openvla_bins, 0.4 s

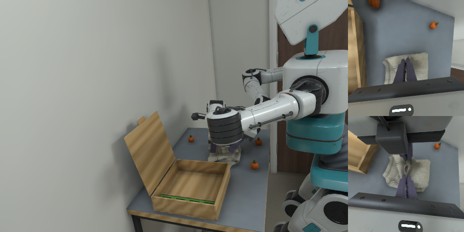R 259 145 1125, -36 72 59, 23 -55 81, 4. L 180 151 1149, 7 70 71, 14 -71 69, 6. Base. Camera 609, -14 -93 -34

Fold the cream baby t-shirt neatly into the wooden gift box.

128 133 126 124 128 129 5 129 134 127 133 128 126 14 128 128 128
